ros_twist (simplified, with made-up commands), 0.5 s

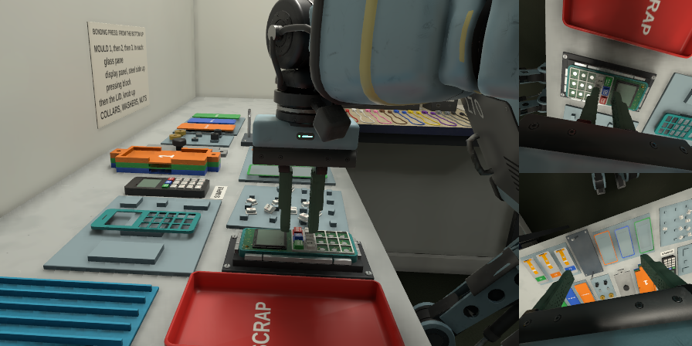R 409 -139 321, 0 0 -100, 0 100 0, 110. L 415 336 50, 0 0 -100, 100 10 0, 22. Base. Camera 399 785 250, 14 -94 -31, -99 -15 2

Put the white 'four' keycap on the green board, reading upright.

right_twist: {linear: {x: 0.000, y: 0.000, z: 0.000}, angular: {x: 0.00, y: 0.00, z: 0.00}}
right_gripper: {position: 0.110}
left_twist: {linear: {x: 0.052, y: -0.190, z: 0.017}, angular: {x: 0.00, y: 0.00, z: 0.62}}
left_gripper: {position: 0.022}
cmd_vel: {linear: {x: 0.000, y: 0.000}, angular: {z: 0.000}}
